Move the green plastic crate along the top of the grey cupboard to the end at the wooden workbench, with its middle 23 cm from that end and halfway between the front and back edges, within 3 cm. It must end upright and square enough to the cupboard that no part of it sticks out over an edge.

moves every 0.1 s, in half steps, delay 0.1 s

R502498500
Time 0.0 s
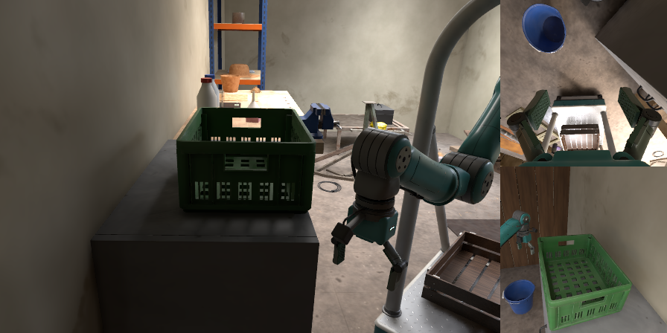C519 R551599392500600500429500571096

R496486498498502502500
R486466492498504506495
R474442486496506508500
R466420484494508510492
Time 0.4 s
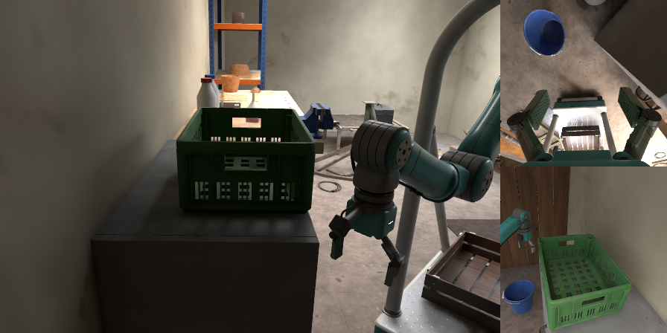C519 R548595391497600499431499572096

R458408488492512514500
R456406492492514514491
R454406500492516514500
R452408508492516514497
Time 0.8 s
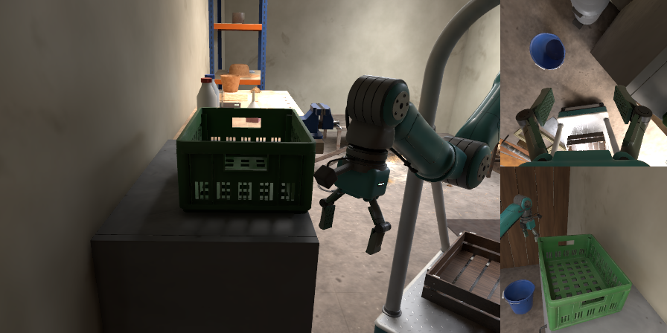C519 R539575388488599494438497578086

R450410516492518512500
R450414524492520512500
R448420538494522512500
R448426548494524510495
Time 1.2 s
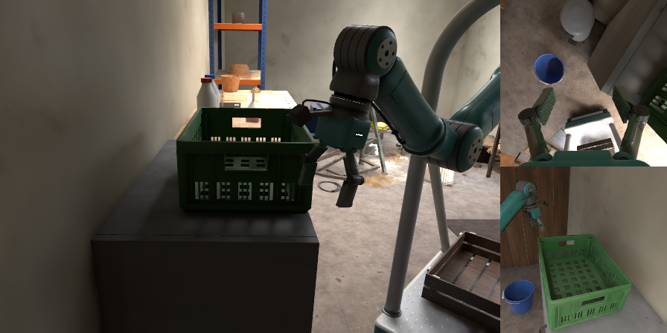C519 R527557392478597490450497587083

R447434560494524510500
R447444568496524508497
R447456576496526506500
R449464582496526506500
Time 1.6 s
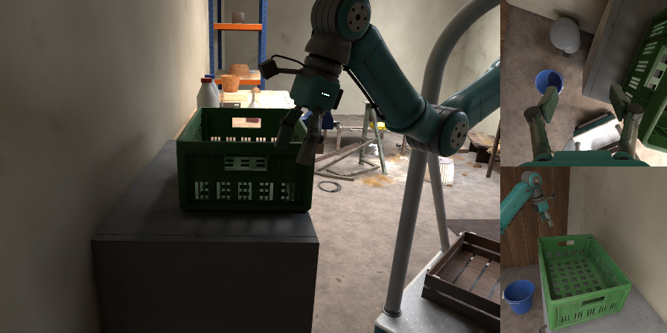C519 R514543405470595491468498595075

R455476588498526504500
R459482592498526504495
R463490588500524502500
R471496580500520502497
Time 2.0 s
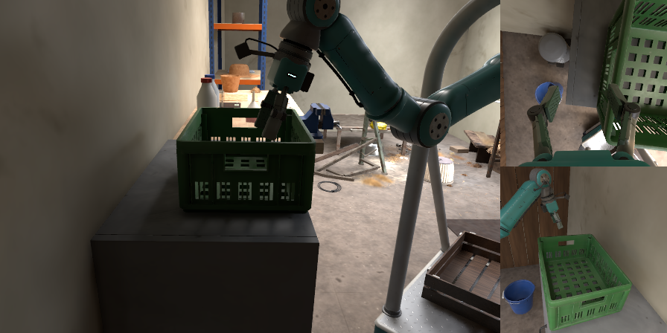C519 R504539425466594495487500599070

R481498562500516502500
R488500546500512500500
R494498526500508500500
R500498512
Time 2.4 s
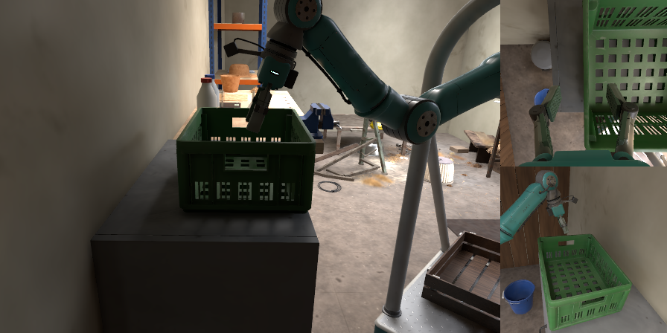C519 R499539437466594499497500600067

hold
hold
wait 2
R504496498
R506494498
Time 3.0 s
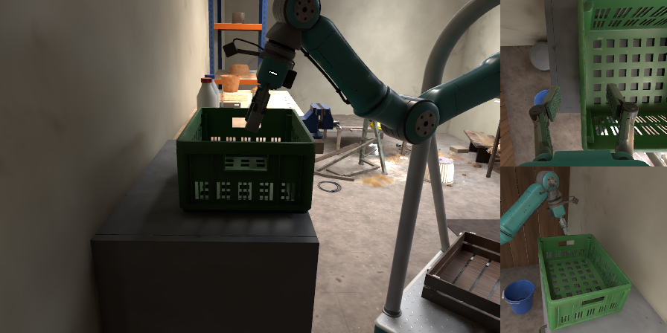C519 R499539438466594499499500600067

R506494498
hold
R504496498
hold
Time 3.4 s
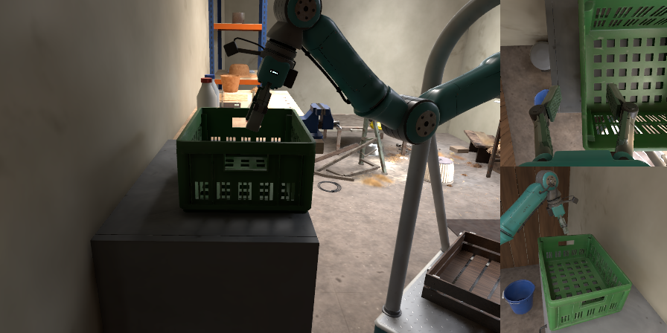C519 R499539438466594499499500600067

R504496500500500500491
R498514502
R490542500500500500476
R488558500
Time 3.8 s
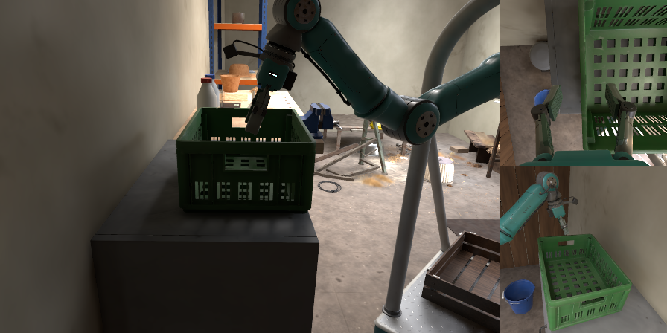C519 R498542438466594499499500600058

R490560500500502500477
R494548500
R500530500500500502465
R504516500
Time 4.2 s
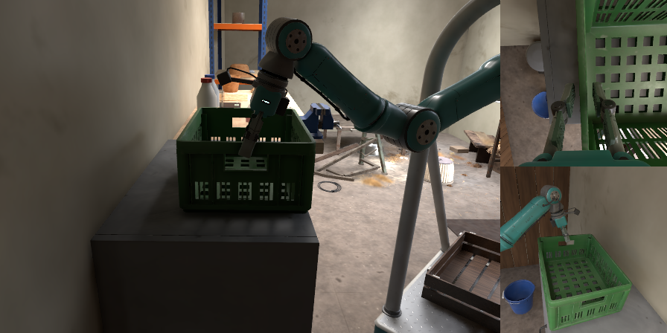C519 R496554438466594500500500600024

R504506500
hold
R502502500
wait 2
R498502514
R492502530
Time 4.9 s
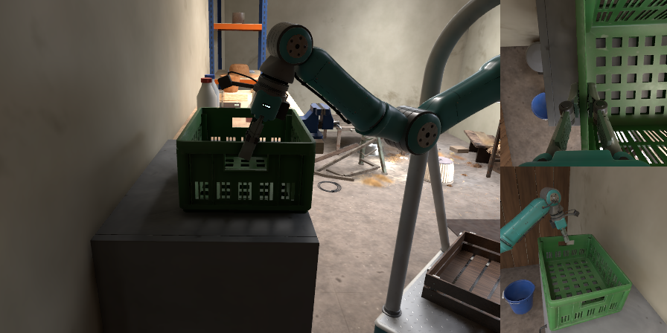C519 R496555438465594500499500600010

R482502552
R475502568
R473500576
R475500578
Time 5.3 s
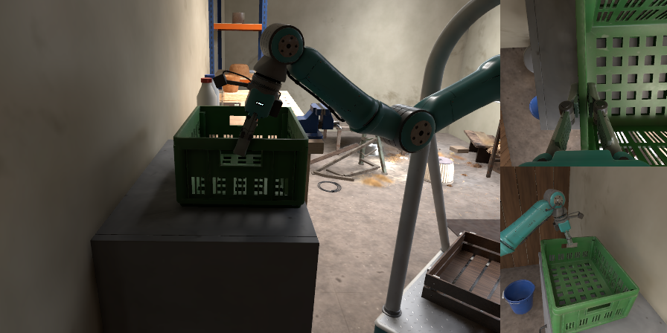C519 R493555445465594499500501600010

R475500576
R475498574
R473498574502498500500
R473498574502498500500
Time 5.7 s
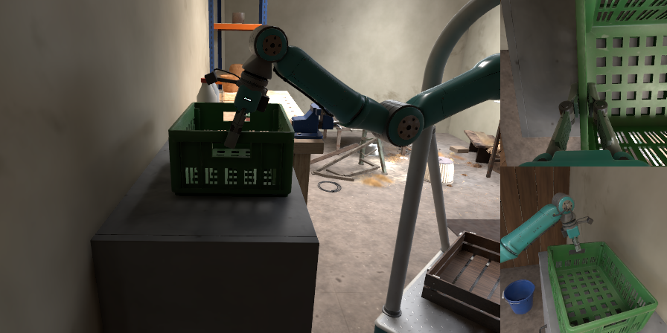C519 R486556462466594499500501600010

R477496572
R477496572
R477496566
R481496556
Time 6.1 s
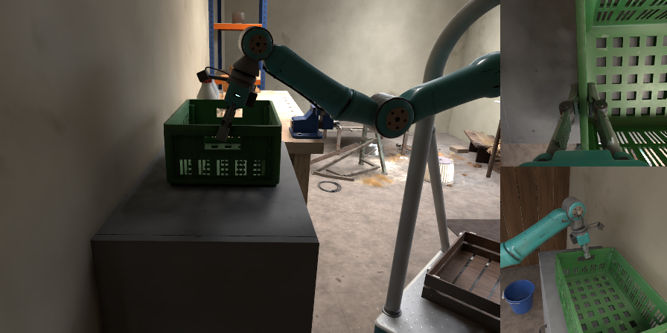C519 R480556478466594499499500600010

R488494540
R494494526
R500494514
R502494504
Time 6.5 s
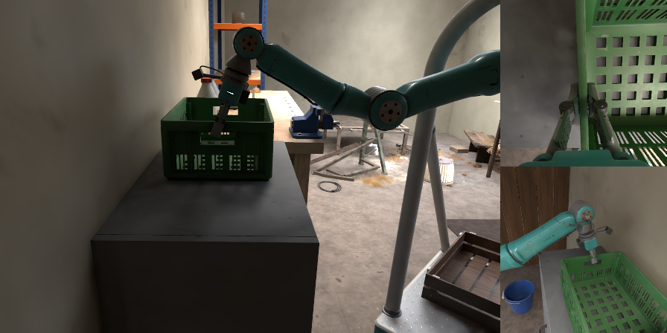C519 R476556487466594500499500600010

hold
hold
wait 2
R502492498
hold
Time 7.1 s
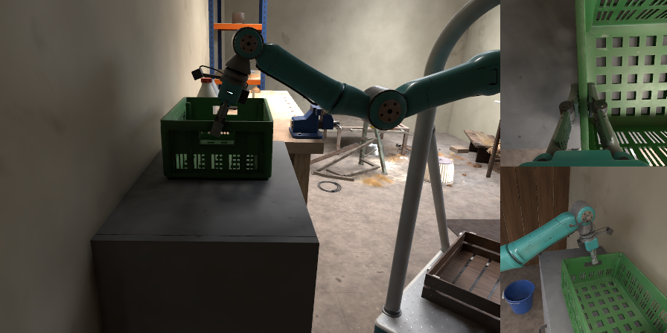C519 R476556487466594500499500600009

hold
hold
R504492500500498500519
hold
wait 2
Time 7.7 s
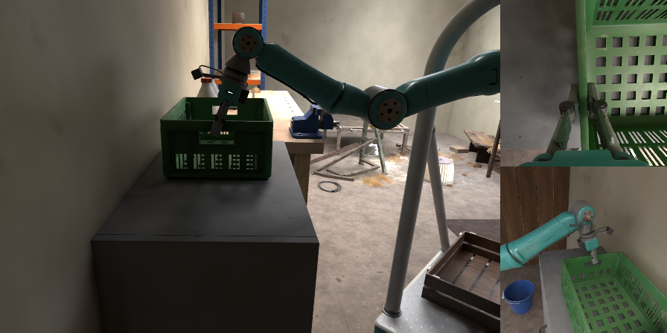C519 R476556487466594500499500600009

hold
hold
R504498500
hold
R504488500500500502539
